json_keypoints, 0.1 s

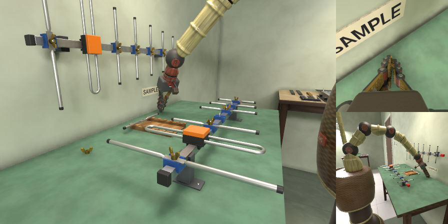R 834 -167 28, 39 -31 -87, -63 -78 -1, 1. Base. Camera 428 668 246, 39 -88 -26, -92 -40 0
{"arm": {"points": [786.3, -130.3, 132.3, 840.2, -159.2, 28.5, 826.9, -175.7, 28.3]}, "base": [0.0, 0.0, 0.000]}

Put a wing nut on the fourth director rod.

{"arm": {"points": [775.9, -129.7, 135.1, 829.5, -158.9, 31.3, 816.7, -174.7, 31.1]}, "base": [0.2, 0.2, 0.000]}
